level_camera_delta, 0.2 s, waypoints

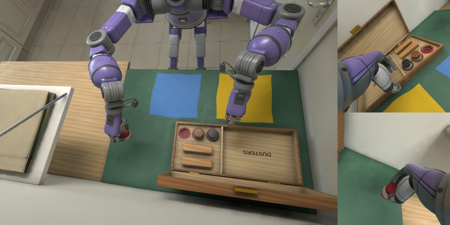R -325 718 189, 0 100 0, -43 0 -90, 33, tips 15 23 124, 24 72 125, 6 71 125, -10 42 56. L 128 707 246, 0 100 0, 29 0 96, 45, tips 15 -16 124, 24 -77 126, 6 -77 125, -10 -41 66. Base. Camera 838, -16 92 35, 99 17 0

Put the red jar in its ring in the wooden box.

R554500501500492499485t502523493i499487497m499487496r500500501 L500500500500500500501t500500500i500500500m500501500r500500500 B500500500
